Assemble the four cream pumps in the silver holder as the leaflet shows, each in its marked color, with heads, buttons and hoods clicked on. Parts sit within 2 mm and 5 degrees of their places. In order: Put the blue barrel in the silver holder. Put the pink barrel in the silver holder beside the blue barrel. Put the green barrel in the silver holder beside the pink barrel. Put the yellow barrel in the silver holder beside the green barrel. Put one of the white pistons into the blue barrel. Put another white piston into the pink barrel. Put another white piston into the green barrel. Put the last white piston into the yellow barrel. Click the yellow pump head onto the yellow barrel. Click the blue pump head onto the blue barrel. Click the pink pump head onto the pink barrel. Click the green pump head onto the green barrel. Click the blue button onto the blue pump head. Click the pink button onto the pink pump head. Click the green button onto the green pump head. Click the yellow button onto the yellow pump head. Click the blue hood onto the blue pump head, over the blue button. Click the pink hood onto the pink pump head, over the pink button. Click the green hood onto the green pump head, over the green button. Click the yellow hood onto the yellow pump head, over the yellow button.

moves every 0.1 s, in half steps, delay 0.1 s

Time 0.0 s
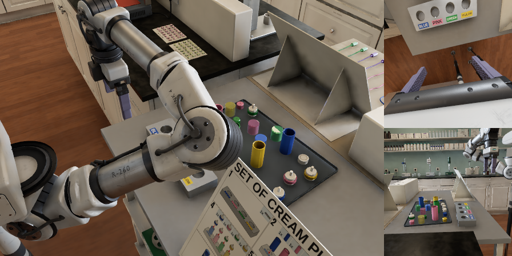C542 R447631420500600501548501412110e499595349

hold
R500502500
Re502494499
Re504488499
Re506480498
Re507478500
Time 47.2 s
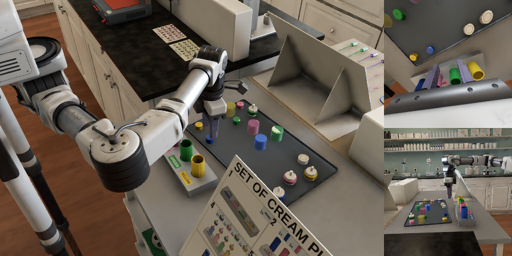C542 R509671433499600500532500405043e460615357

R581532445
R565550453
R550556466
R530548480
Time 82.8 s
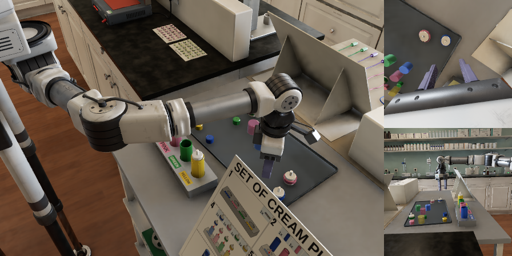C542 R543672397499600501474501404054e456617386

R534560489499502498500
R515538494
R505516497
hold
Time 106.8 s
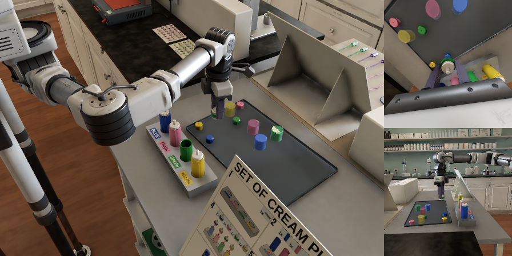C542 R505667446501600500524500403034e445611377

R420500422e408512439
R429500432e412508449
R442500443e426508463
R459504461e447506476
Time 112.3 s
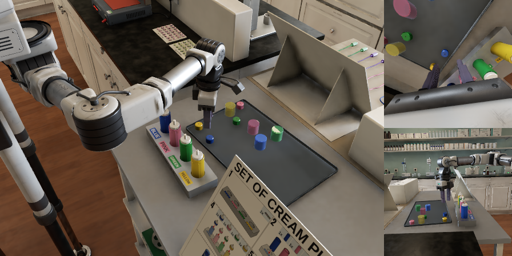C542 R505678451499600500482500402043e450614380

R502534503
R500516500
R500506500500500500500
hold
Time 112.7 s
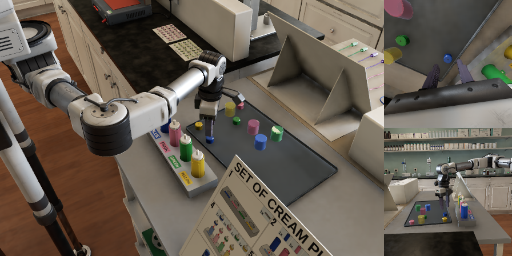C542 R506684452500600500481500402043e450617381

hold
hold
R500520500
R500542500
R500548500
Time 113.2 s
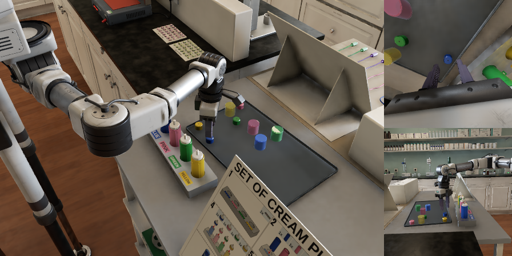C542 R506689452500600500481500402043e451618381

R500538500500500500471
R500524500
R500516500
R500508500
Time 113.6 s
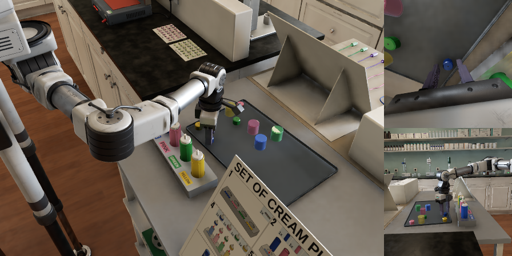C542 R506694452500600500481500402024e451621381

hold
R500502500500500500490
R500502500500500500490
R500502500500500500490
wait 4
R500488500
R498470501
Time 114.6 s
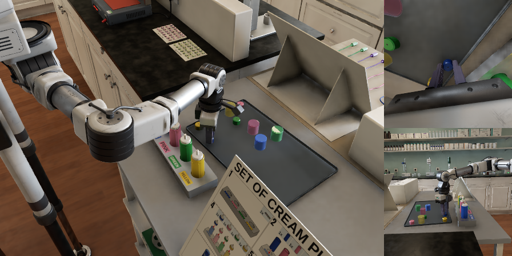C542 R506693452500600500481500402023e451621381

R493438500
R482414502
R467402505e482452491
R452404511e478454489
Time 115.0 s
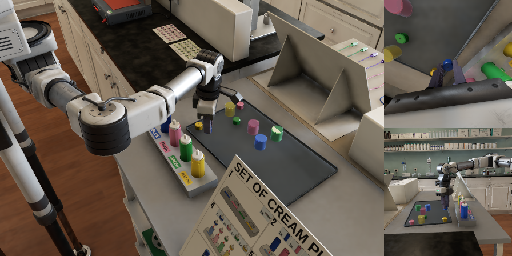C542 R501676453501600500481500402023e449613380

R437412514e475458488
R426420516
R414440520
R408456522
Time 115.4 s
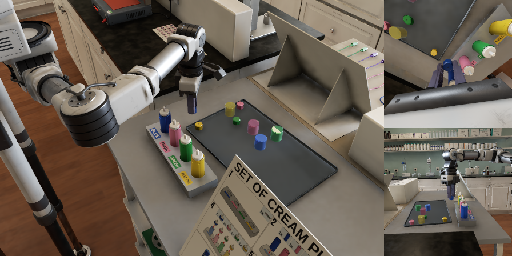C542 R488662456501600500481500402023e443605377

R411478519
R424492516
R446504513
R467510508
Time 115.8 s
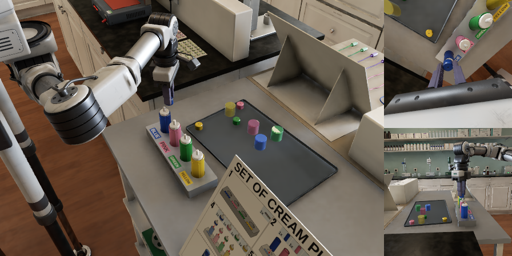C542 R473660459500600500481500402023e439602375

hold
R496504501
hold
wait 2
R501508502
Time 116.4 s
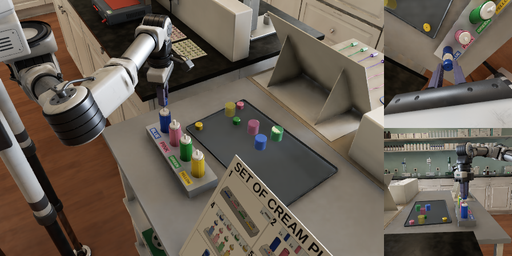C542 R471661460500600500481500402023e439602375

R501518502
R500522500
R500520500
R502516499
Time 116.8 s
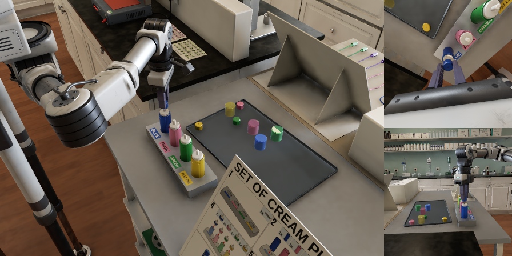C542 R471665460500600500481500402023e440604375

R500516500
R500514500
R500512500
R500514500
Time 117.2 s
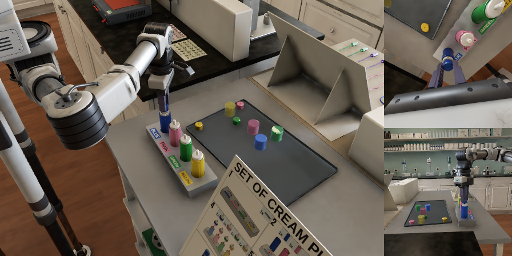C542 R471666460500600500481500402023e440605375

R500516500
hold
hold
R500508500
R500502500
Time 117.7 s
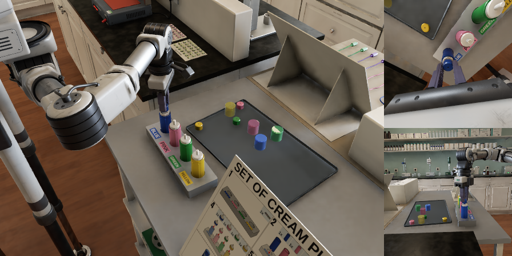C542 R471666460500600500481500402023e440605375

hold
R500502500
hold
hold
R500502500500500500515
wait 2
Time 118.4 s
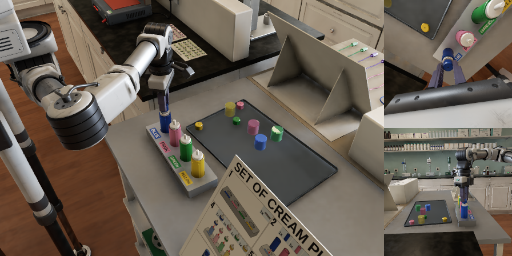C542 R471666460500600500481500402025e440605375

hold
hold
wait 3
R501484502
R502470503
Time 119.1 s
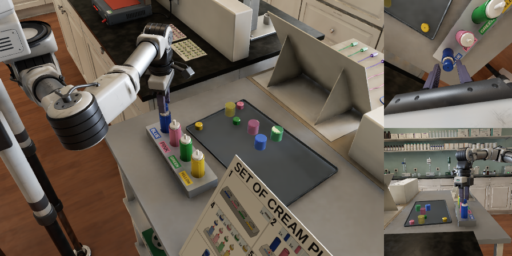C542 R471666460500600500481500402038e440605375

R512466507
R525474512500500500505
R549484525500498500500
R568494536
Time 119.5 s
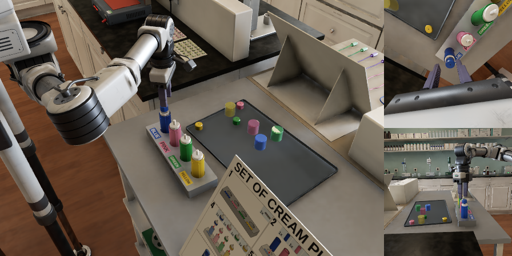C542 R476660462500600500481500402038e443602378

R585500546500496500500
R595502551500496500500
R600502555500496500500
R602502554499496498500
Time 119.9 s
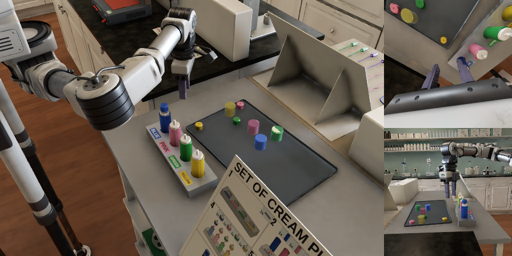C542 R495660472499600500484500401043e457603390

R602506554499496498500
R599514553500496500500
R597530553502496499500
R592548549501496497500
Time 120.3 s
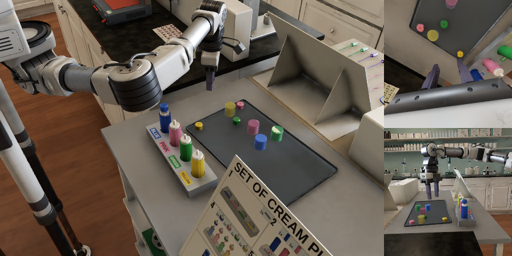C542 R512662482499600500486500401043e468606405

R584562545501496497500
R577572542
R567576534
R554574529501498497500
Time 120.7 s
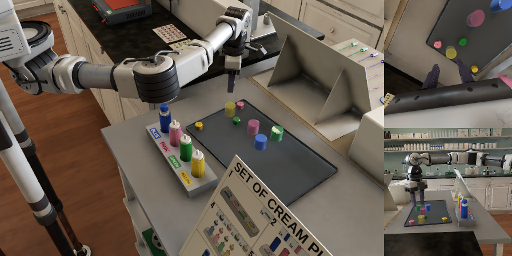C542 R528674491499600500488500401043e476614419

R534554518
R518534509
R508514502
R503506501500500500500
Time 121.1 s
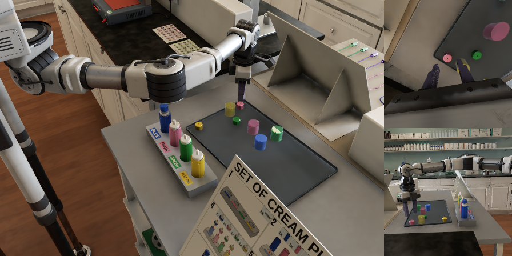C542 R535684494500600500489500401043e478619424

R500502500
hold
hold
hold
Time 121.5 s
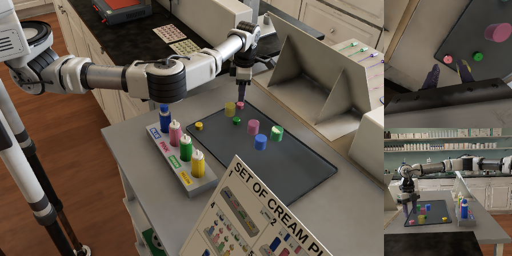C542 R535684494500600500489500401043e478619424

R500522500
R500542500
R498548501
R500536500500500500471
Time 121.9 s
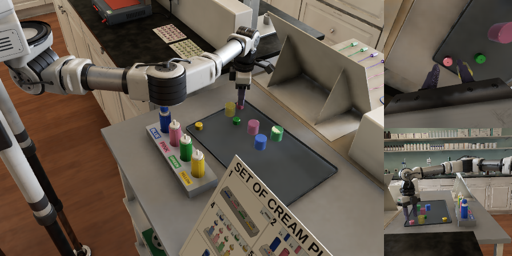C542 R535691494500600500489500401043e478622424

R500524500
R500516500
R500508500
hold
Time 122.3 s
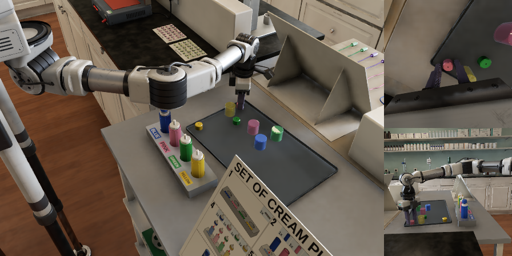C542 R535694494500600500489500401024e478624424

hold
R500500500500500500490
R500500500500500500490
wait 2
R500484500
R499462498
R497430495
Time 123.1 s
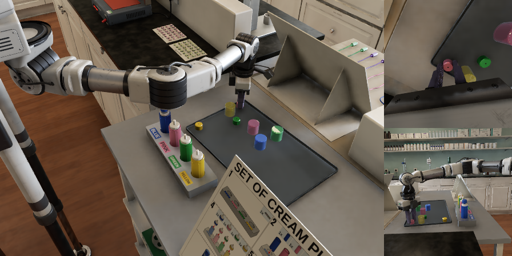C542 R535691494500600500489500401024e478622424

R489408491
R476394480
R463396467
R450408452
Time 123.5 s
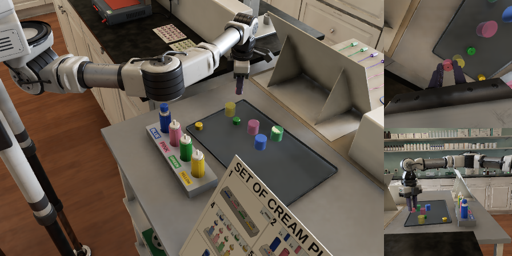C542 R530671490500600500489500401024e475611418

R436424442
R424448431
R416470424
R413488422
